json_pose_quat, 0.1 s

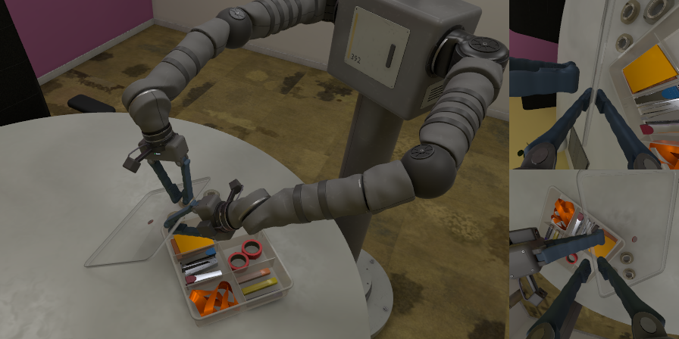R 673 -18 188, -14 22 -97, 50 -82 -26, 14. L 713 5 133, 44 -71 -55, -28 47 -83, 2. Camera 1000 660 916, -47 -59 -65, -81 59 5
{"right": {"position": [0.673, -0.018, 0.188], "rotation": [0.126, -0.954, -0.269, 0.039], "gripper": 0.014}, "left": {"position": [0.713, 0.005, 0.133], "rotation": [0.132, -0.238, 0.848, -0.455], "gripper": 0.002}}

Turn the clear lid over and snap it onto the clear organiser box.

{"right": {"position": [0.678, -0.055, 0.224], "rotation": [0.123, -0.956, -0.266, 0.030]}, "left": {"position": [0.713, 0.006, 0.154], "rotation": [0.152, -0.246, 0.840, -0.459], "gripper": 0.000}}
